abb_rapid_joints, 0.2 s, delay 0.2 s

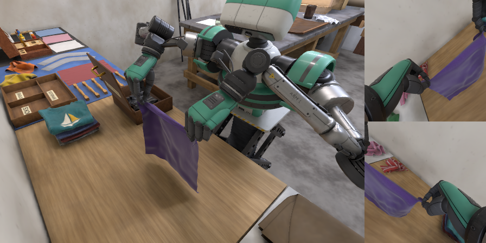R joints 109 54 -74 122 74 -83 61, 480 -107 285, 7 8 -99, 99 15 9, 0, tips 15 47 121, 16 56 124, 7 45 63, -10 43 56, -22 42 51. L joints 86 51 -49 125 66 -94 54, 474 122 282, 9 -9 -99, -98 17 -10, 0, tips 16 -41 124, 19 -53 125, 6 -46 62, -11 -44 56, -22 -42 51. Torso joints 224. Base. Camera 749 384 641, -51 -59 -63, -75 66 0
T_ROB_R: MoveAbsJ [109.1,53.8,-74.0,122.2,73.7,-83.5,61.4], vmax, fine, tool0;
T_ROB_R: g_MoveTo 0.0;
T_ROB_R: Set_thumb [15.1,47.1,120.9];
T_ROB_R: Set_index [16.3,55.5,124.2];
T_ROB_R: Set_middle [6.6,44.9,62.8];
T_ROB_R: Set_ring [-10.1,42.9,55.7];
T_ROB_R: Set_little [-21.9,41.8,51.1];
T_ROB_L: MoveAbsJ [85.7,51.2,-48.8,125.2,65.9,-93.5,54.2], vmax, fine, tool0;
T_ROB_L: g_MoveTo 0.0;
T_ROB_L: Set_thumb [16.0,-41.3,123.8];
T_ROB_L: Set_index [18.9,-53.3,124.9];
T_ROB_L: Set_middle [6.2,-45.6,62.5];
T_ROB_L: Set_ring [-10.6,-43.7,55.9];
T_ROB_L: Set_little [-21.9,-41.7,51.0];
Set_torso [223.9];
Set_base [0.0,0.0,0.0];

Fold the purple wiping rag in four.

T_ROB_R: MoveAbsJ [109.2,56.5,-73.0,128.7,77.3,-86.1,65.3], vmax, fine, tool0;
T_ROB_R: Set_thumb [21.8,79.9,99.2];
T_ROB_R: Set_index [25.3,17.6,98.2];
T_ROB_R: Set_middle [6.6,45.0,62.7];
T_ROB_R: Set_ring [-10.3,43.2,55.3];
T_ROB_R: Set_little [-21.2,40.9,51.9];
T_ROB_L: MoveAbsJ [84.3,53.7,-46.8,131.4,70.5,-96.6,58.7], vmax, fine, tool0;
T_ROB_L: Set_thumb [17.2,-61.5,115.2];
T_ROB_L: Set_index [19.7,-34.7,116.3];
T_ROB_L: Set_middle [6.2,-45.5,62.6];
T_ROB_L: Set_ring [-10.8,-43.8,55.9];
T_ROB_L: Set_little [-21.3,-41.7,51.0];
Set_base [-0.1,-0.1,0.0];
